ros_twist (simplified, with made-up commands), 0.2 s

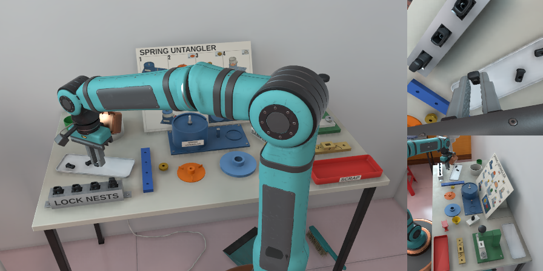R 503 357 82, 0 -4 -100, 73 69 -2, 16. Base. Camera -351 371 771, 74 -30 -60, -38 -93 0

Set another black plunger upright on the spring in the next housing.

twist: {linear: {x: -0.085, y: 0.034, z: 0.041}, angular: {x: 0.83, y: 1.17, z: 0.85}}
gripper: {position: 0.010}
cmd_vel: {linear: {x: 0.000, y: 0.000}, angular: {z: 0.00}}
